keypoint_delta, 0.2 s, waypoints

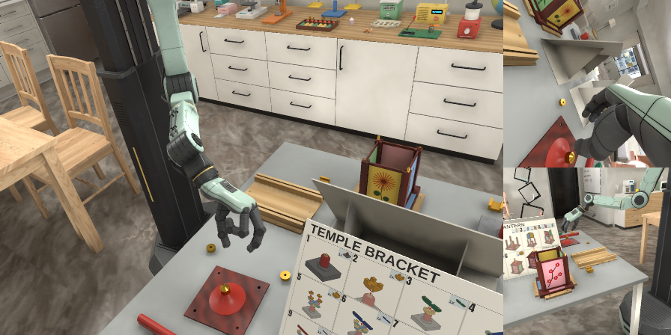R -107 692 628, -6 88 -47, 95 -9 -29, 47, tips 19 23 149, 30 89 150, 9 90 150, -13 48 79. Base. Camera 824, -7 60 80, 99 11 0

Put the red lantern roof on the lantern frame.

R486512465485498514472507505t500500500i500499500r500500500
